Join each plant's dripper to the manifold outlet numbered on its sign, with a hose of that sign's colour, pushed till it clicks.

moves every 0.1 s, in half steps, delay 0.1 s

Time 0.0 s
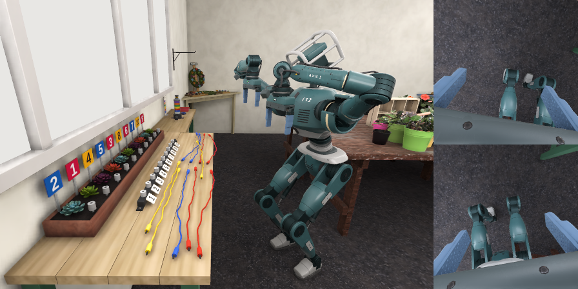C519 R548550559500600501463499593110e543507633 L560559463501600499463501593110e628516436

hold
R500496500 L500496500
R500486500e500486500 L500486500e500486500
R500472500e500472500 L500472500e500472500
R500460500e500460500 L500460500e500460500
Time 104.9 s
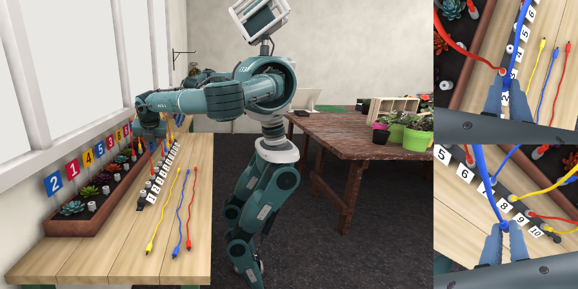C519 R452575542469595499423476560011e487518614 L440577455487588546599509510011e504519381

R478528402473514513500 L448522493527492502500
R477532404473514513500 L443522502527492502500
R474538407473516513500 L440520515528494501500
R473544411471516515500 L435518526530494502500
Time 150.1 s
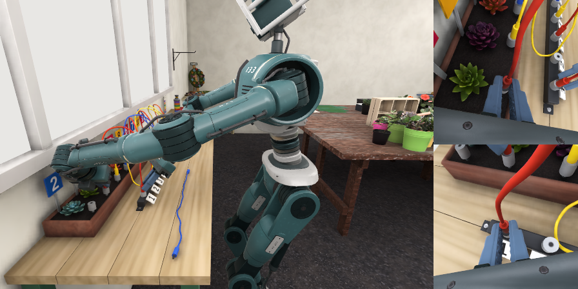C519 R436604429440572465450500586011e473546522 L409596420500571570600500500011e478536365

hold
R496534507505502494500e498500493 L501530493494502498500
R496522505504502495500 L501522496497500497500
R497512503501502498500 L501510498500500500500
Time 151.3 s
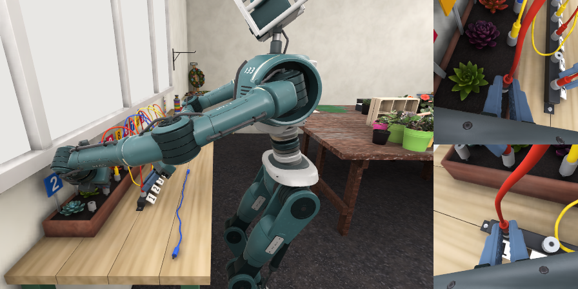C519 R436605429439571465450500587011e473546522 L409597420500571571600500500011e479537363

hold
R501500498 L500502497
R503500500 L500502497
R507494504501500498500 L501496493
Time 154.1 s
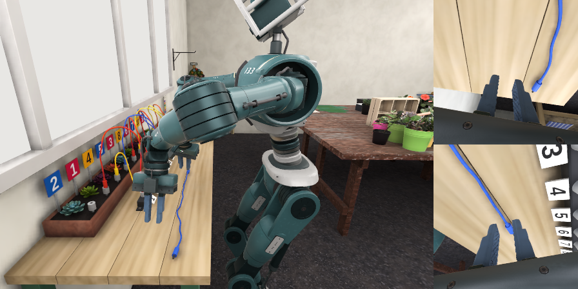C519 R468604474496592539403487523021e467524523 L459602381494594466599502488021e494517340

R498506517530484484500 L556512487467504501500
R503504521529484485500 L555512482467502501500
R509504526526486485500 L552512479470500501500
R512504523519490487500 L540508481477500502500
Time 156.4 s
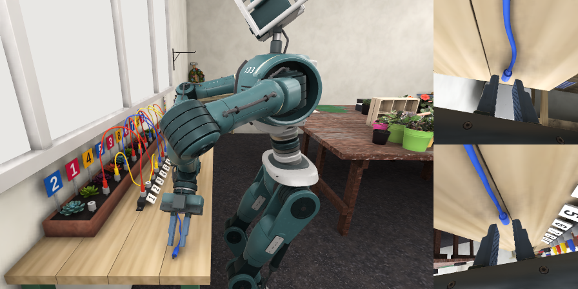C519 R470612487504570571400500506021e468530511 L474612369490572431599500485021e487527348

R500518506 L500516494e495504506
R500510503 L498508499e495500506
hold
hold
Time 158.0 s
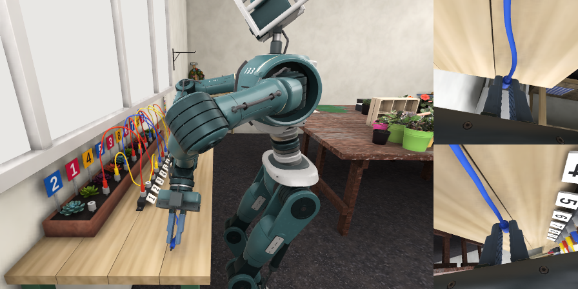C519 R469609487503575567401492514011e467527514 L473609369490577437599502487011e491523344

R485434490484524525500 L465434501528494501500
R485440487484524525500 L463440503528494501500
R485448484482524524500 L461446506527494502500e535468477
R484454481482526524500 L458452506527494502500
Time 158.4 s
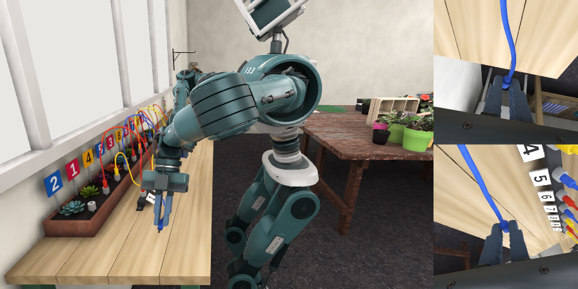C519 R466593484499584555409476535011e467517522 L465593369492589455600505492011e501514335

R483462480482526524500 L457460508527496502500
R483470477482524524500 L457468510527496502500
R482476474484524525500 L454472513527494502500
R481482473484524525500 L454476516527494502500
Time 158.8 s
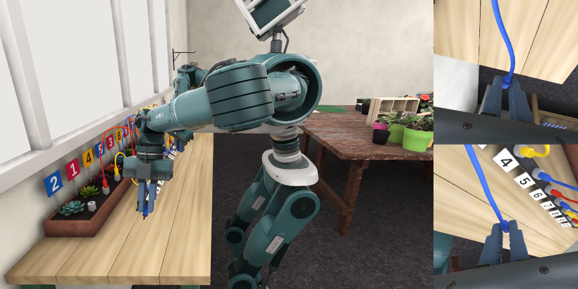C519 R462586480493589544423467554011e467512526 L455585371492596473600507497011e506510332

R481488470481524526500 L454482516527494502500
R481494470481522526500 L454488516527494502500
R482498469481522526500 L452492519527494502500
R482502466482524524500e499496486 L451496521529494503500
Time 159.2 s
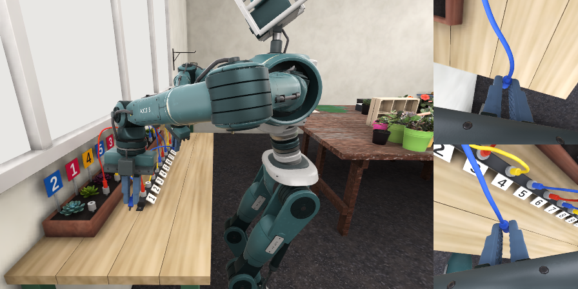C519 R458583473482592534441462571011e468511527 L446582375492599492600508503011e506510332

R480508465482524524500e497502482 L452500522529494503500e489502507
R477510465484524525500 L452502522527496502500
R479514463481524526500 L452504525527496502500
R479520463481524526500 L452510525527494502500
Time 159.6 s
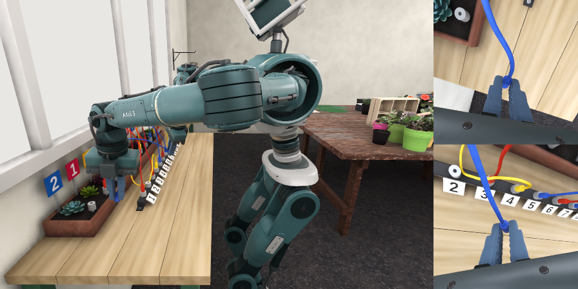C519 R454585466471592527462463585011e467511524 L436582379491599512599508509011e503511333

R477520462481524526500 L452510525529494503500
R477520462482524527500 L452510525529494503500
R477520462484524525500 L451510526528494501500
R477520462482522524500 L452510528528494501500
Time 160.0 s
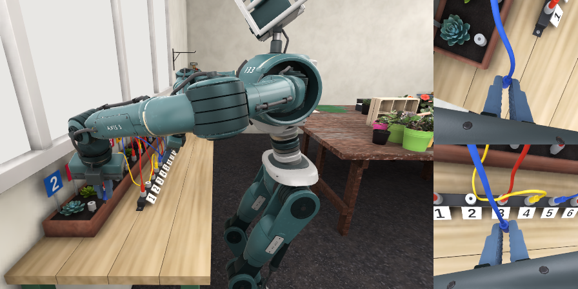C519 R449589458458588521484470594011e467516519 L426584385489594532599507515011e499515336

R473518464481522526500 L454508526527494502500
R473516464481524526500 L457506526529494503500
R472514465482524527500 L457504526529494503500e480522520
R472514468482524527500 L458504525527494502500
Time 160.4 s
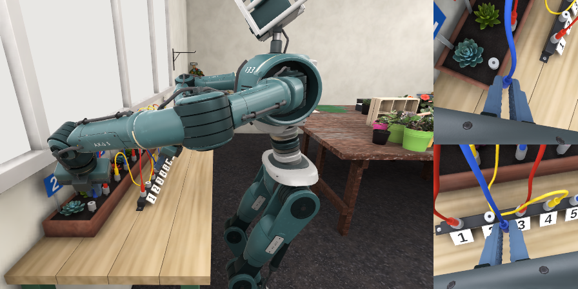C519 R444593450446582518505482598011e467522512 L416586390486585550598504520011e494521341

R473516477482522524500e505522470 L464508524527494502500
R476520485483520523500e505520475 L475514523526494501500
R480520493487516518500 L484518518520494501500
R487518500492510512500 L491516513513496500500
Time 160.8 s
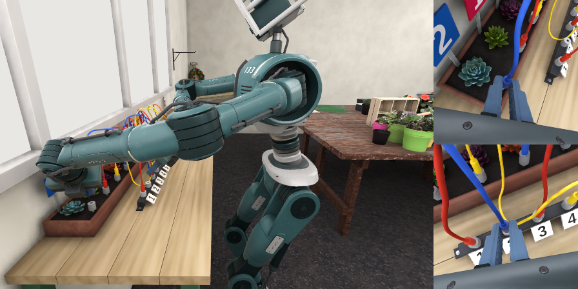C519 R438597445435574518523497597011e468527506 L410588395483574565597500524011e490527345

R493510502495504506500 L498510506507498501500
L500504503
hold
R500500500
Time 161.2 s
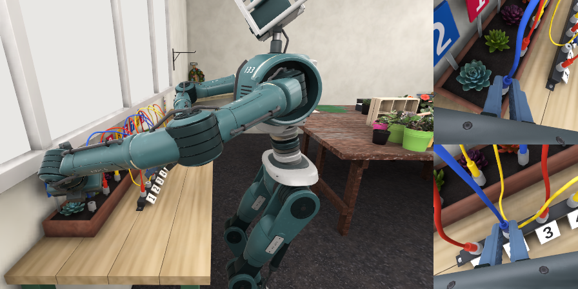C519 R437599446432572518526501597011e468529505 L409590397482571568597500526011e489530346

hold
hold
hold
L500498500
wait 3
R500506500 L500506503
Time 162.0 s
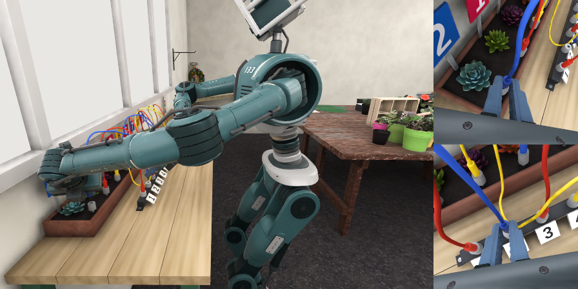C519 R437599446433572518526500597011e468529505 L409590397482571568597500526011e489530346

R498512499 L500512503
R498516499 L502516501
R498516499 L502518501
R500516500501500498500 L503520500498500499500
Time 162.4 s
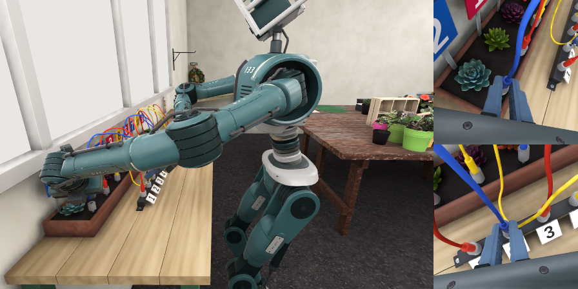C519 R436601446433572518526500597011e468530505 L409592397482571568597500526011e489531347

R499518502500500497500 L501522498497502497500
R499522502500500494500 L501526496495502496500
R499528502501500493500 L503534497494500495500
R499534504501500493500 L504542495494500495500
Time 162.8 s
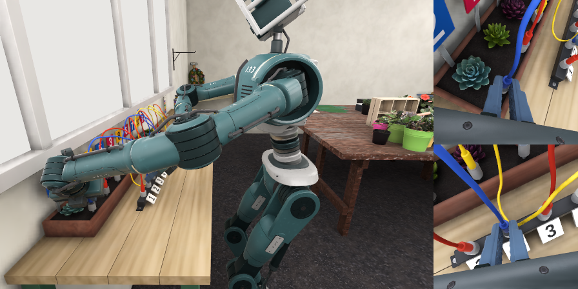C519 R436603446433572518526500597011e469532504 L409595397483572568597499525011e488532348

R499540504501500490500 L505550494492502493500
R499534504 L505544494
L505544494
R497524503500500494500 L504534495494500495500
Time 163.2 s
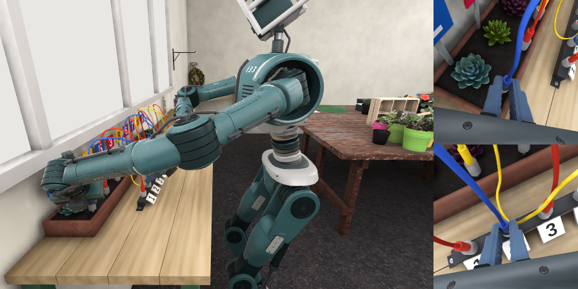C519 R436605446434573518526500597011e469534504 L409597397483572567597499525011e487534350

R499518502500500497500 L503522497497500497500
R499508502500500500500e498496499 L503510500500500500500
R500500500500500503500 L502498501502500501500e506490490
R500498500 L502496501502500501500
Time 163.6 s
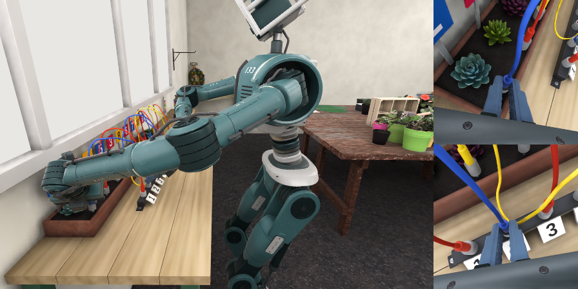C519 R436605446433572518526500597011e469533504 L409597397483571568597499526011e488534349

hold
hold
hold
R500498500500500503510 L502496501502500501510
hold
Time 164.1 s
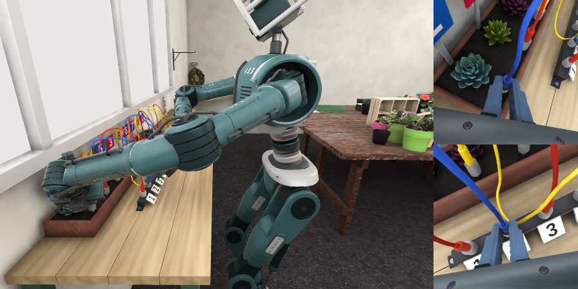C519 R436605446433572518526500597011e469533504 L409597397482571568597500526011e488533348

hold
hold
L500502497
R507496498 L501496493
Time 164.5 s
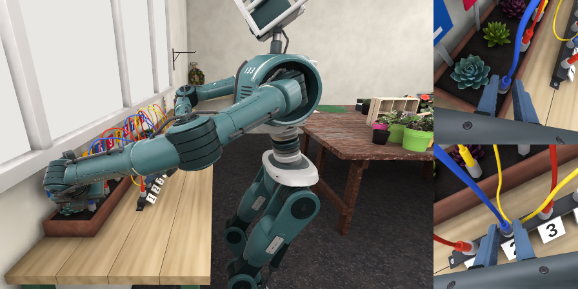C519 R436605445432571518526500597021e469533504 L409596397482571568597500525021e489532347

R517490496 L505488485
R529480493500500497500 L512480471
R542472491498500493500 L522474459
R549466492498500490500 L542472457
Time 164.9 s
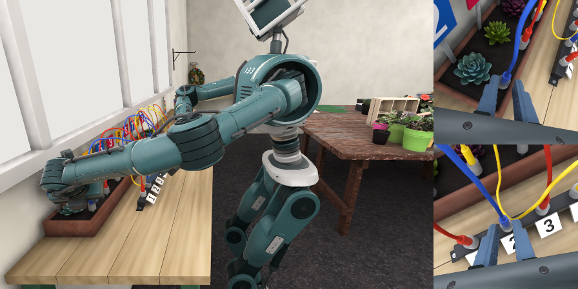C519 R440603445433572518526500597021e469532503 L410594394482571568597500526021e490531345

R551466496498498487500e496480505 L561472460
R544462498498498487500 L579472470
R535458496496500489500 L589472482500500497500
R530456496496500489500 L594472491
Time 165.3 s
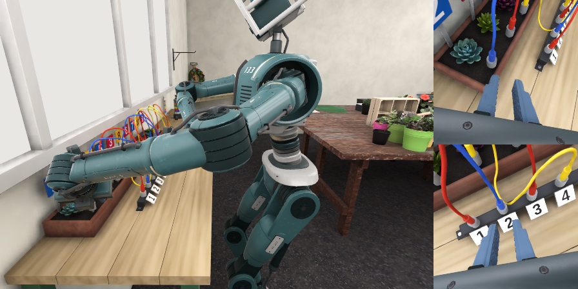C519 R450595444439577516525500597021e468528505 L422588386481571568597501526021e502527335

R524452497498500487500 L595470494
R521450497499500489500 L596470495
R525452495498500490500e497476500 L596470495
R526454494498502490500e497476500 L590470496
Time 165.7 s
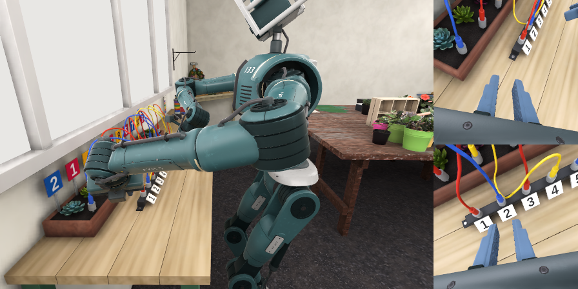C519 R455585443446583514525500597021e467525507 L442581384482572567597500526021e521522326

R525456495498502490500e498468496 L582472494
R521466497498502493500e498466496 L561480494
R515478497498500496500e500470494 L541488495
R507490498500500497500e498480499 L520494498
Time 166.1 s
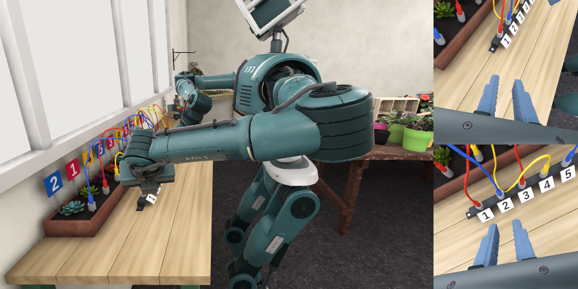C519 R461576442451586513526500597021e467518506 L459575383482572567597500526021e537517322

Re501492496
L500500500
hold
hold
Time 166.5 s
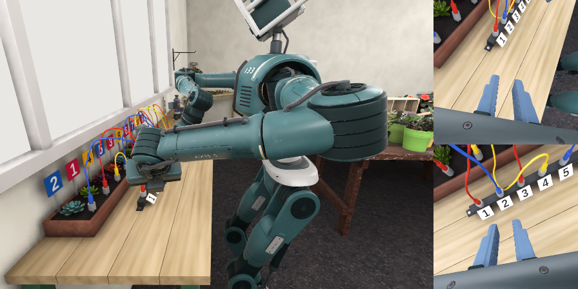C519 R461574442452587513526500597021e467516506 L461574382482572567597500526021e540517322

hold
L500502500
hold
hold
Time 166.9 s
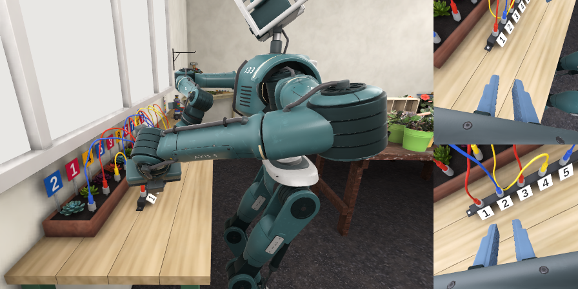C519 R461575442452587513526500597021e467516506 L461575382482572567597500526021e539517322

hold
hold
hold
hold
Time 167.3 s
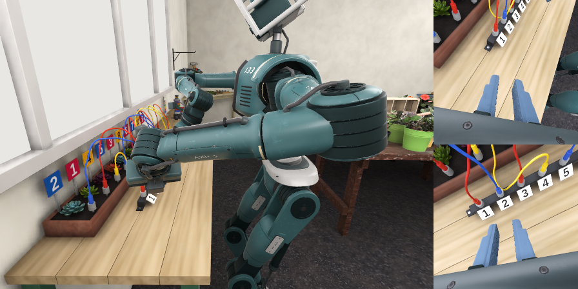C519 R461575442452587513526500597021e467516506 L461575382482572567597500526021e539517322

done
